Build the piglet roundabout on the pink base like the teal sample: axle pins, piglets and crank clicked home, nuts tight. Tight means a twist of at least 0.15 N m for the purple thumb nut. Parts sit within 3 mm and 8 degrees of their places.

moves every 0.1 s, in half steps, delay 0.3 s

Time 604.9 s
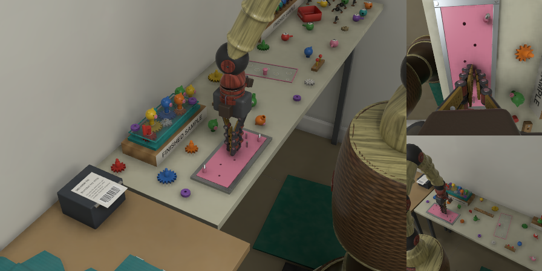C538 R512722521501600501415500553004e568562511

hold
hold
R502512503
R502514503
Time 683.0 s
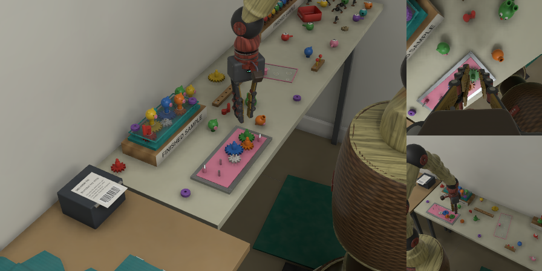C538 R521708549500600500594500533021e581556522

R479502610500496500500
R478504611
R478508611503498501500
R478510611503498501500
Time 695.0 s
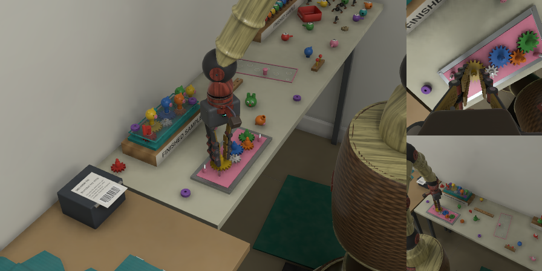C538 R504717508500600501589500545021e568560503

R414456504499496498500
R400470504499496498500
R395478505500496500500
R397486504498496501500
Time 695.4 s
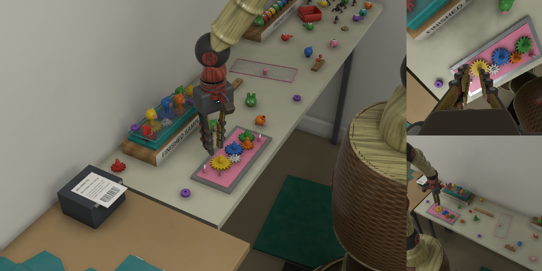C538 R495706508499600501589500546021e568558503

R397490504498496501500
R397500504499494503500
R395506505499494503500
R397512504
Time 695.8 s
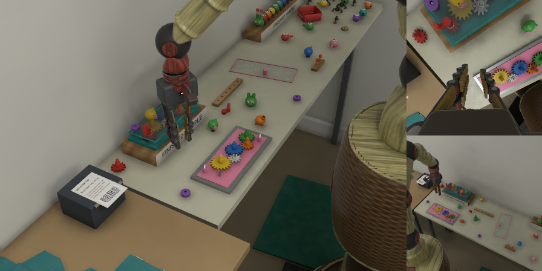C538 R473702509501600500587499549026e556565504

R398518505499496503500
R404532504501496502500
R414542504501496502500
R442550503499496503500
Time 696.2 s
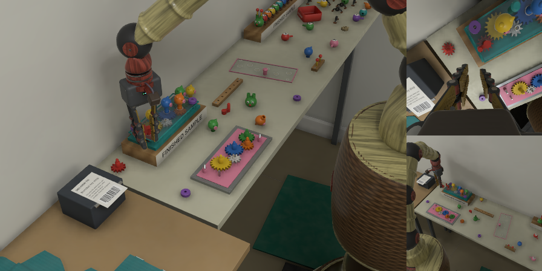C538 R450703509501600500586499552026e542577504

R469546504
R492528503
R499508503
R504500502
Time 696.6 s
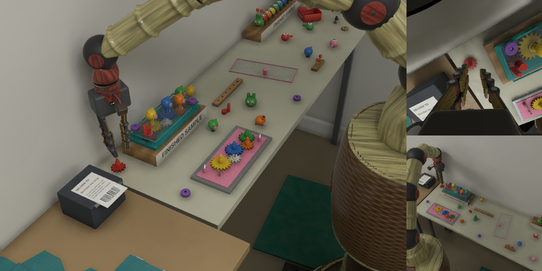C538 R434712509501600500584499554026e532591505

hold
R502504503
R501516502
R503530501
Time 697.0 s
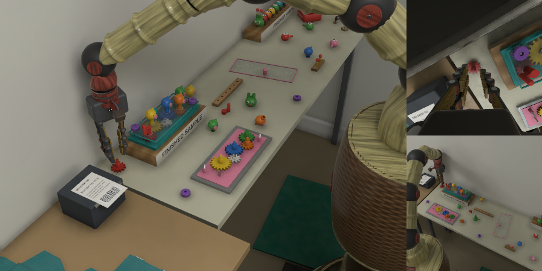C538 R434714509500600500584500554026e531591505

R503538501
R503534501
R503520501
hold
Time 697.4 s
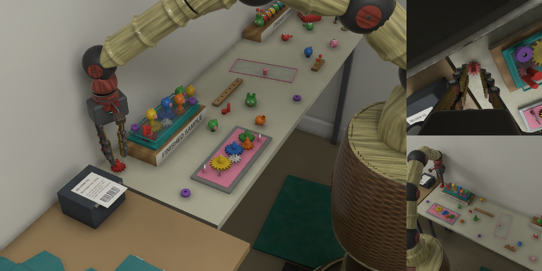C538 R433719509500600500584500554026e530594505

R504500502
R504500502500500500481
hold
hold
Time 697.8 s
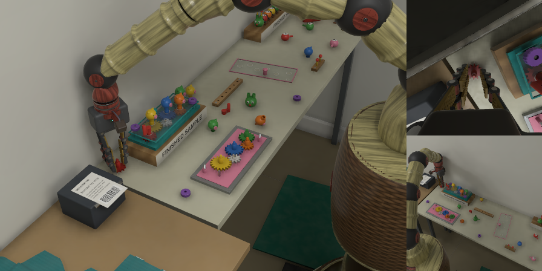C538 R433722509500600500584500554026e529596505

hold
hold
hold
hold
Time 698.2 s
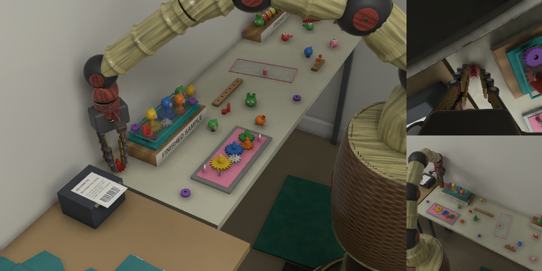C538 R433722509500600500584500554017e529596505

hold
hold
hold
R501496502
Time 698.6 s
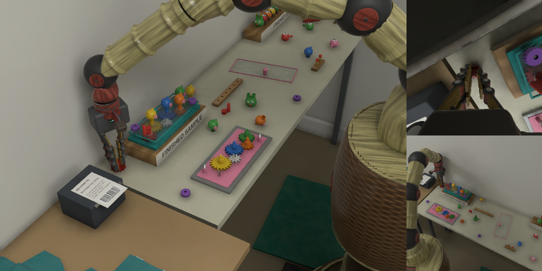C538 R433722509500600500584500554012e529596505

R504488502
R513466501
R528446498
R552436492
R579442489499498498500
R597456486499496498500
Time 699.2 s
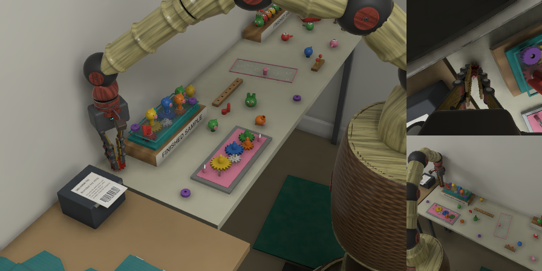C538 R435718509500600500584500554012e532590504

R603468485
R606480483
R606488483499498498500
R609494483
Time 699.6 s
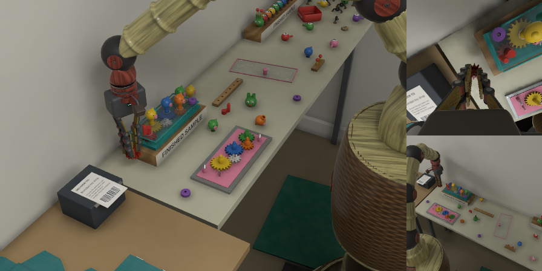C538 R451707506499600500583501555012e545574502

R610500485499498498500
R610506485499498498500
R610510485
R605518485499498498500
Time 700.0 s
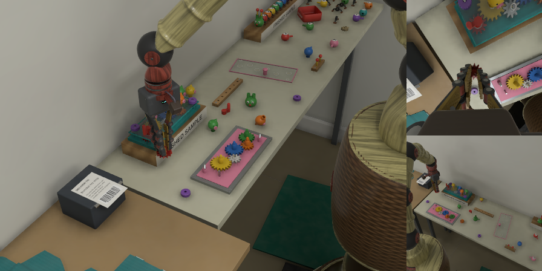C538 R472704502499600501583501556012e559563500

R598526485499496498500
R574532489
R549532494
R523526499
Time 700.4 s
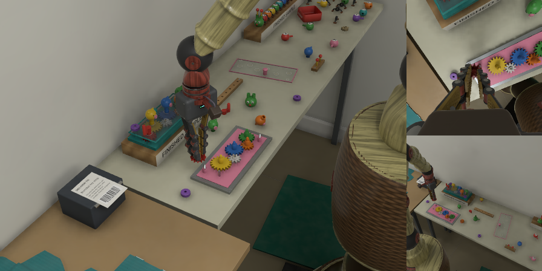C538 R494707499499600501582501557012e570557498

R508516502499500498500
R504506502
R504502502
R504502502
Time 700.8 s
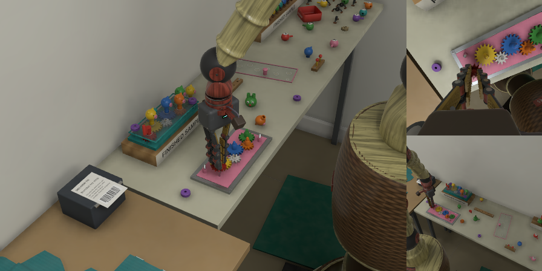C538 R502713497499600500581500558012e570558498

hold
hold
hold
hold
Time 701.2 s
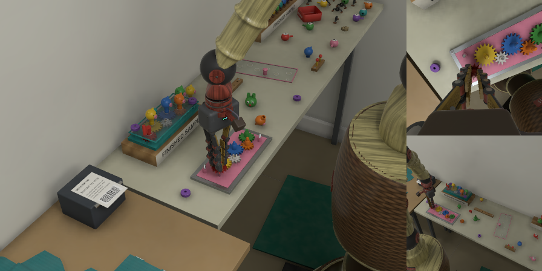C538 R503713497500600500581500558012e570559498

R503504501500502500500
R503506501
R502510503
R502510503
R502510503
hold
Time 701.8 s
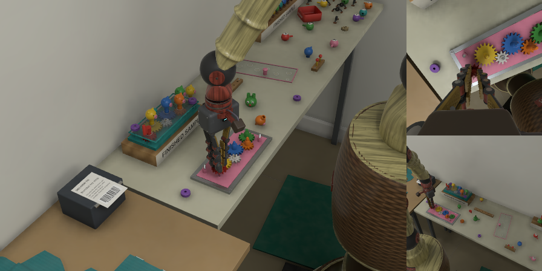C538 R503714497500600501582500557012e569559498

R504502502
hold
hold
hold
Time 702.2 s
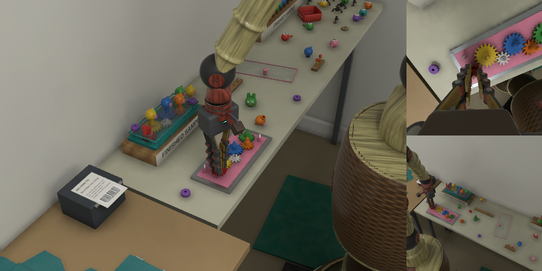C538 R502716497500600501582500557012e568560498

R502508503
R502516503
R502520503
R501516502
